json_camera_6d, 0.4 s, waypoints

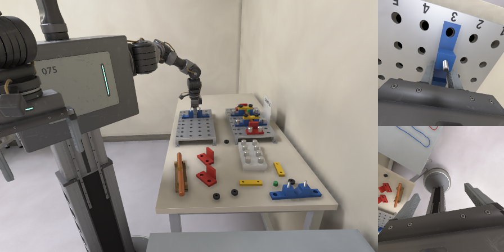R -273 62 419, 6 90 43, -72 34 -61, 110. L 41 -70 1421, 6 90 43, 2 -43 90, 30. Camera 611, -6 -90 -43
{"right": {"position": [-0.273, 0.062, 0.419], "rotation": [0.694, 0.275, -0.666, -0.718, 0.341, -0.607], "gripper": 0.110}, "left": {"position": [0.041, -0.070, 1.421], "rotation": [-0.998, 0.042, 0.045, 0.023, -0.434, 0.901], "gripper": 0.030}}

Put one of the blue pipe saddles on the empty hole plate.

{"right": {"position": [-0.273, 0.062, 0.419], "rotation": [0.692, 0.275, -0.667, -0.719, 0.342, -0.605], "gripper": 0.110}, "left": {"position": [0.041, -0.070, 1.421], "rotation": [-0.998, 0.045, 0.047, 0.022, -0.439, 0.898], "gripper": 0.045}}
